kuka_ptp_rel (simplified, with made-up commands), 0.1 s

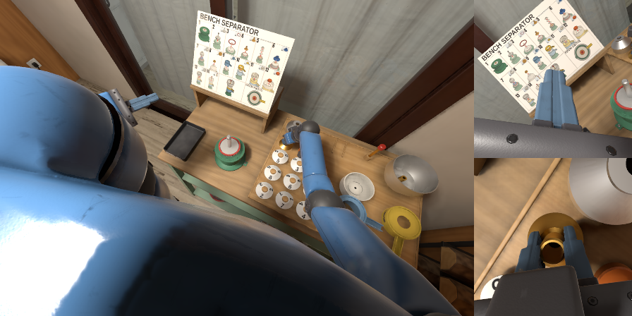R joints -20 32 51 10 -63 -27, 644 26 42, 27 26 -93, 70 -71 0, 26. L joints 82 5 142 93 -107 103, 323 410 453, 92 -33 -21, -39 -63 -67, 0. Torso joints 687. Base. Camera 86 28 852, 40 20 -90, 45 -89 0

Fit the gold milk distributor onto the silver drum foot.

R: PTP_REL {A1 -0.01, A2 -0.55, A3 2.44, A4 -0.16, A5 -1.84, A6 0.35}
R: GRIP(0.4)
L: PTP_REL {A1 0.09, A2 -0.01, A3 0.03, A4 0.09, A5 -0.03, A6 0.01}
L: GRIP(0.2)
